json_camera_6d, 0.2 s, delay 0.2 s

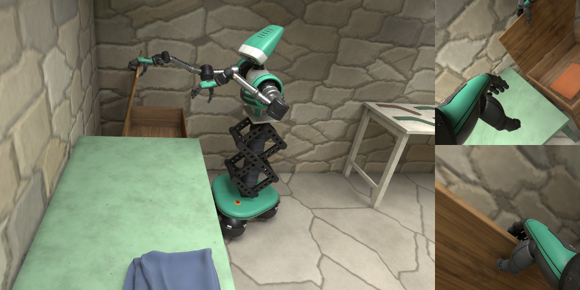R -529 -465 2072, -63 73 27, -75 -48 -44, 54, tips 15 12 124, 21 82 126, 4 81 125, -12 81 122, -28 84 109. L -92 -266 1850, -32 83 46, 94 32 9, 74, tips 15 -2 124, 21 -91 125, 4 -91 125, -13 -93 121, -27 -90 109. Base. Camera 1750, 11 -88 -47
{"right": {"position": [-0.529, -0.465, 2.072], "rotation": [0.195, 0.479, -0.856, -0.754, -0.485, -0.444], "gripper": 0.054, "thumb": [0.015, 0.012, 0.124], "index": [0.021, 0.082, 0.126], "middle": [0.004, 0.081, 0.125], "ring": [-0.012, 0.081, 0.122], "little": [-0.028, 0.084, 0.109]}, "left": {"position": [-0.092, -0.266, 1.850], "rotation": [0.068, -0.462, 0.884, 0.944, 0.317, 0.093], "gripper": 0.074, "thumb": [0.015, -0.002, 0.124], "index": [0.021, -0.091, 0.125], "middle": [0.004, -0.091, 0.125], "ring": [-0.013, -0.093, 0.121], "little": [-0.027, -0.090, 0.109]}, "base": [0.000, 0.000, 0.000]}

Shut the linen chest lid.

{"right": {"position": [-0.529, -0.465, 2.072], "rotation": [0.195, 0.479, -0.856, -0.753, -0.485, -0.444], "gripper": 0.052, "thumb": [0.015, 0.015, 0.124], "index": [0.021, 0.082, 0.126], "middle": [0.004, 0.081, 0.125], "ring": [-0.012, 0.082, 0.122], "little": [-0.028, 0.084, 0.109]}, "left": {"position": [-0.092, -0.266, 1.850], "rotation": [0.068, -0.462, 0.884, 0.944, 0.317, 0.093], "gripper": 0.074, "thumb": [0.015, -0.002, 0.124], "index": [0.021, -0.091, 0.125], "middle": [0.004, -0.091, 0.125], "ring": [-0.013, -0.093, 0.121], "little": [-0.028, -0.094, 0.107]}, "base": [-0.009, 0.000, 0.000]}
